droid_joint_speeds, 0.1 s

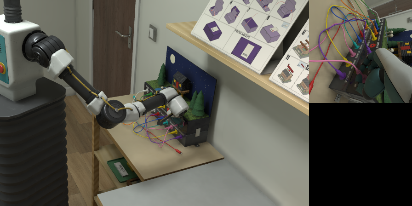R joints 15 47 76 79 -60 -93, 511 -499 104, 47 -22 -85, 43 90 0, 1, tips 19 33 107, 19 55 109, 7 45 63, -10 43 56, -22 42 51. Torso joints 424. Base. Camera -877 -1298 1067, 73 50 -47, 60 -80 8

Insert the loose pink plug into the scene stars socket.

[0.06, -0.01, -0.08, 0.02, -0.06, -0.09, 1.00, 0.000, 0.000, 0.000, 0.000, 0.000, 0.000, 0.000, 0.000, 0.000, 0.000, 0.000, 0.000, 0.000, 0.000, 0.000, 0.000, 0.000, 0.000, 0.00]
